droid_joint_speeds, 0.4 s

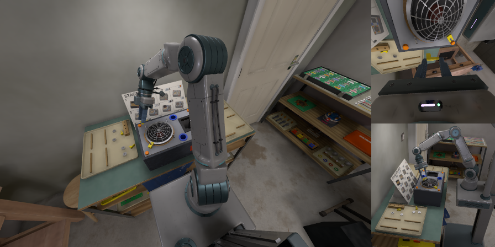R joints 19 27 33 100 16 74 -94, 473 143 1123, -37 42 -83, -93 -24 30, 31. Torso joints 593. Base. Camera -7 118 1600, 58 -27 -77, -42 -91 0

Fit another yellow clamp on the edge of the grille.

[0.16, 0.36, 0.13, -0.22, -0.01, 0.19, -0.68, 1.00, 0.000, 0.000, 0.000, 0.000]
